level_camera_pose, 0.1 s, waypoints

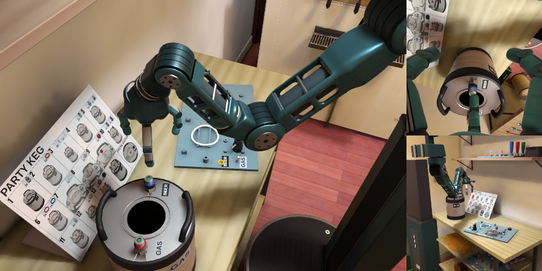R -118 603 545, -2 100 -1, 89 2 -45, 112, tips 0 -66 153, 55 32 153, -54 31 153. Base. Camera 1705, 0 73 68, 100 0 0
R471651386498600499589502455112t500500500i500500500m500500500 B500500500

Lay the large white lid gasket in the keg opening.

R474661405499600500571501430087t500509500i487492500m513492500
